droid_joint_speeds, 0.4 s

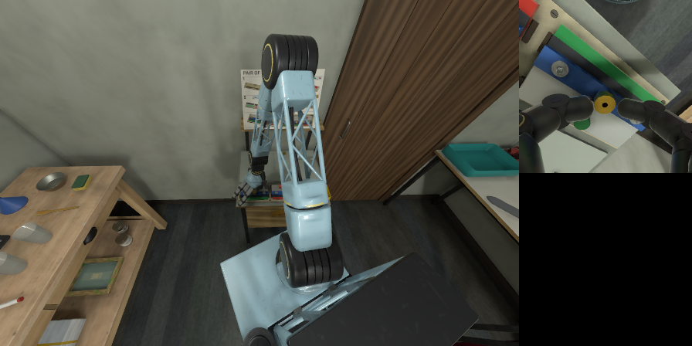R joints 17 43 9 128 -1 12 -112, 534 -45 50, -3 11 -99, -22 97 12, 25, tips 0 -25 158, 30 123 159, 0 23 161, -30 124 157. Torso joints 611. Camera 9 170 936, 57 -27 -78, -43 -90 0

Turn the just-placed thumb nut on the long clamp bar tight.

[0.00, 0.00, 0.00, -0.01, 0.00, 0.00, 0.00, 0.86, 0.000, 0.006, 0.000, 0.000, 0.000, 0.000, 0.000, -0.007, 0.000, 0.000, 0.000, 0.000, 0.000]
